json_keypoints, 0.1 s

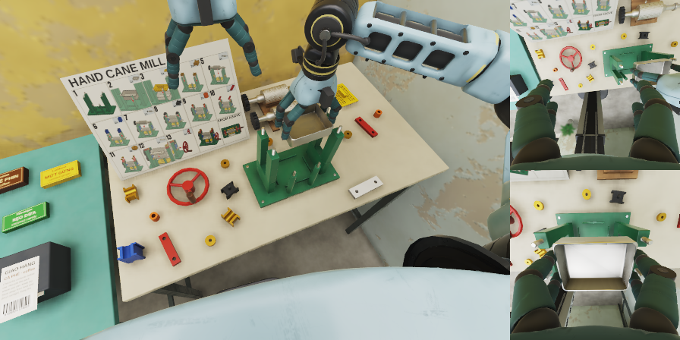R 447 -210 236, 0 -1 -100, 13 -99 1, 98, tips 19 -57 132, 19 58 132, -19 58 132, -19 -57 132. L 462 -29 397, 0 0 -100, 0 -100 0, 112, tips 19 66 131, 19 -66 131, -19 -66 131, -19 66 131. Base. Camera 120 -16 650, 48 -12 -87, -23 -97 0
{"right": {"points": [446.9, -209.5, 356.3, 439.0, -151.7, 235.9, 454.7, -269.0, 236.7], "thumb": [18.6, -56.8, 131.6], "index": [18.6, 57.8, 131.8], "middle": [-18.6, 58.0, 131.7], "ring": [-18.6, -56.8, 132.0]}, "left": {"points": [462.1, -29.4, 516.8, 461.9, -95.0, 396.7, 461.9, 36.7, 397.0], "thumb": [18.5, 66.1, 131.0], "index": [18.6, -66.1, 131.0], "middle": [-18.6, -66.1, 131.0], "ring": [-18.6, 66.1, 131.0]}, "base": [0.0, 0.0, 0.000]}

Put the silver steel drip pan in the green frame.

{"right": {"points": [445.6, -206.8, 334.5, 439.0, -155.5, 214.5, 453.1, -258.4, 214.6], "thumb": [18.6, -33.2, 133.3], "index": [18.6, 20.3, 132.2], "middle": [-18.6, 20.6, 132.2], "ring": [-18.6, -20.7, 132.3]}, "left": {"points": [461.6, -29.8, 516.9, 461.5, -95.5, 396.9, 461.4, 36.2, 397.0]}}
